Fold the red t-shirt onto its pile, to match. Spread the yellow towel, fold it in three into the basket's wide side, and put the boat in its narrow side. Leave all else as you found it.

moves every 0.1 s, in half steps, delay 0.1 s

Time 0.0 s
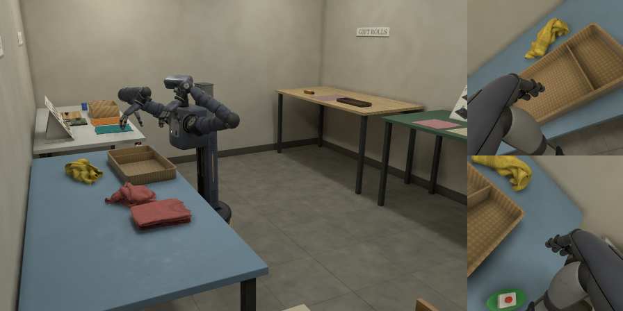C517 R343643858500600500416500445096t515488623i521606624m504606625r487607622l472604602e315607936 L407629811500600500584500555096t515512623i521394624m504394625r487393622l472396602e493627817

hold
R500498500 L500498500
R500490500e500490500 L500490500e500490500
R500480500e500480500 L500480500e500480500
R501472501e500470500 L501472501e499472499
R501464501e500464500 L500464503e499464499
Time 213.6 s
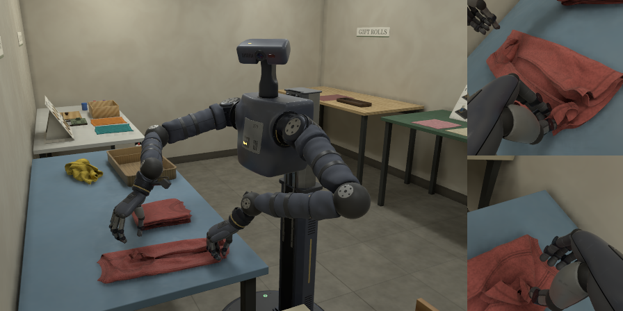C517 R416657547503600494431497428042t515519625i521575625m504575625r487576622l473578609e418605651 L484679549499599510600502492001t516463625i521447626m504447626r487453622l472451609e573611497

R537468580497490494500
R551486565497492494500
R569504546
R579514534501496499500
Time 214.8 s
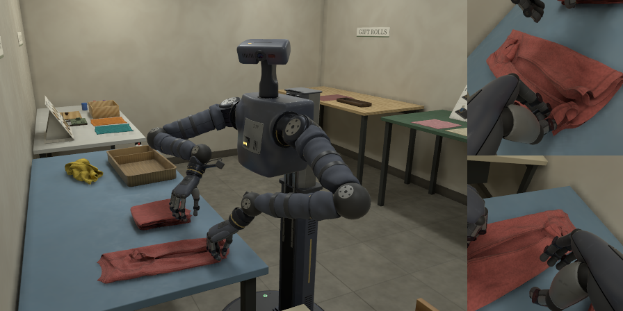C517 R462658577507599492438498421042t515519625i521575625m504575625r487576622l473578609e419614661 L484679549499599510600502492001t516463625i521447626m504447626r487453622l472451609e573611497

hold
R501500501
hold
R500500500500498500500
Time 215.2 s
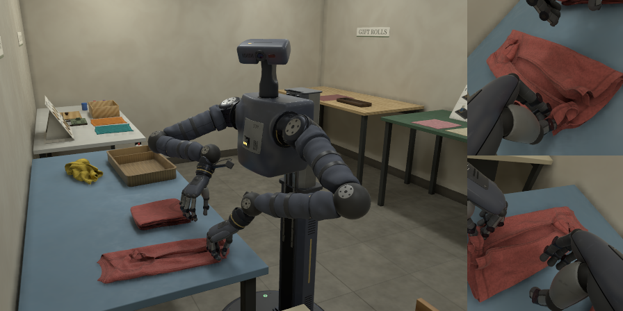C517 R466659579507599492439498421042t515519625i521575625m504575625r487576622l473578609e419615660 L484679549499599510600502492001t516463625i521447626m504447626r487453622l472451609e573611497

hold
R507506496
R523518493500502500500
R537528490500504500500
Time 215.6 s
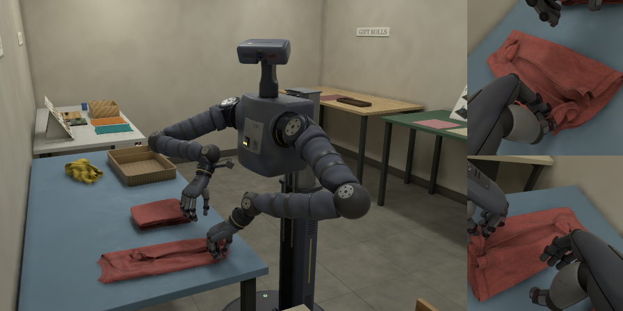C517 R467660579507599492439498421042t515519625i521575625m504575625r487576622l473578609e420616658 L484679549499599510600502492001t516463625i521447626m504447626r487453622l472451609e573611497

R543530488501504501500
R543530488501504501500
R542532489500504500500
R533532492e517514468
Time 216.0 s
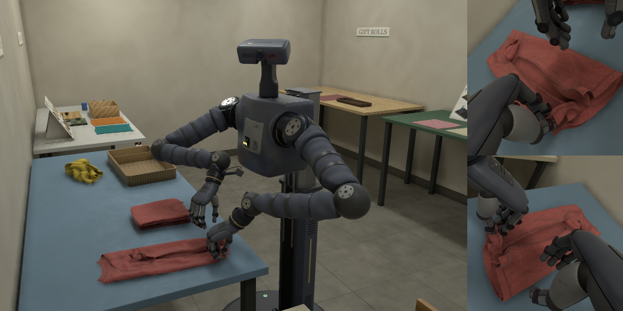C517 R476667576506600492437498423042t515519625i521575625m504575625r487576622l473578609e426623649 L484679549499599510600502492001t516463625i521447626m504447626r487453622l472451609e573611497

R516534497e505498482
R503536500
R499538501
R500532503e503506503
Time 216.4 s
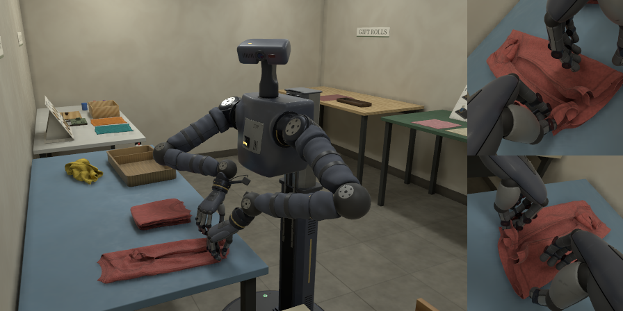C517 R479675575506600492436498423042t515519625i521575625m504575625r487576622l473578609e427625647 L484679549499599510600502492001t516463625i521447626m504447626r487453622l472451609e573611497

R500522500e497494494
R499516499e496488490 Le496494498
R500514500e496486490
R500510500e498488491
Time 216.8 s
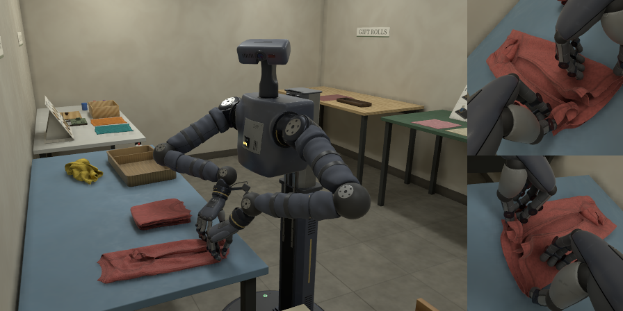C517 R479680575506599492436498423041t515519625i521575625m504575625r487576622l473578609e426623645 L484679549499599510600502492001t516463625i521447626m504447626r487453622l472451609e572611496

hold
hold
Rm500501501
hold
Rt500504500i500497500m500499501r500496500l500497500
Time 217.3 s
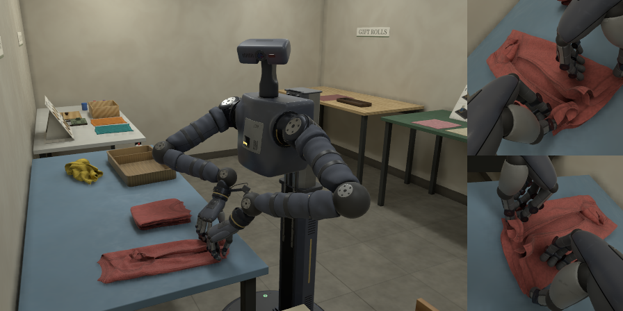C517 R479680575506599492436497423041t515519625i521575625m504575625r487576622l473578609e426622645 L484679549499599510600502492001t516463625i521447626m504447626r487453622l472451609e572611496

Rt500505500i500495500m500496501r500494500l500495500
Rt500505500
Rt500505500i500495500m500496501r500494500l500495500
Rt500505500i500495500m500496500r500494500l500495500
Rt500505500i500495500m500496500r500494500l500495500
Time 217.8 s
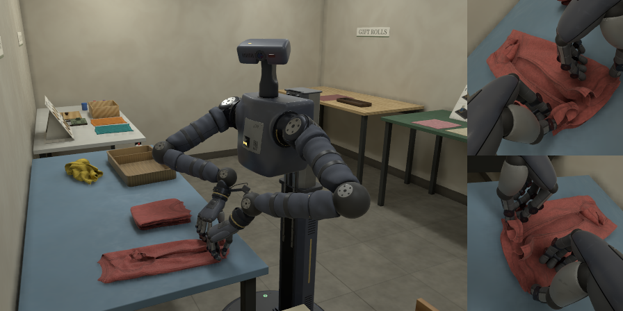C517 R479680575506599492436497423031t515524625i521569625m504571625r487569622l473572609e426622645 L484679549499599510600502492001t516463625i521447626m504447626r487453622l472451609e572611496

Rt500505500i500495500m500496500r500494500l500495500
Rt500505500i500495500m500496501r500494500l500495500
Rt500505500i500495500r500494500l500495500
Rt500505500i500495500m500496501r500494499l500495500
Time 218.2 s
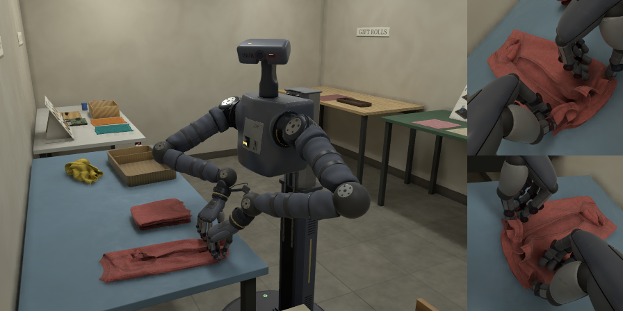C517 R479680575506599492436497423020t515530625i521564626m504566625r487562622l473566609e426622645 L484679549499599510600502492001t516463625i521447626m504447626r487453622l472451609e572611496

Rt500505500i500494500m500496501r500494499l500495500
Rt500505500i500494500m500496501r500494500l500495500
Rt500506500i500494500m500496501r500495500l500495500
Rt500506499i500494499m500495500r500495500l500495500
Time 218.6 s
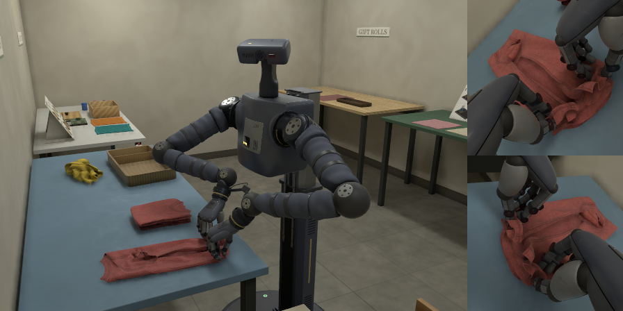C517 R479680575506599492436497423009t515535625i521558626m504562625r487555622l472559609e426621645 L484679549499599510600502492001t516463625i521447626m504447626r487453622l472451609e572611496

Rt500506499i500493499m500495500r500494500l500495500
Rt500506499i500493499m500495500r500495500l500495500
Rr500496500l500495500
Rt500503499m499500500r501500500l500496500
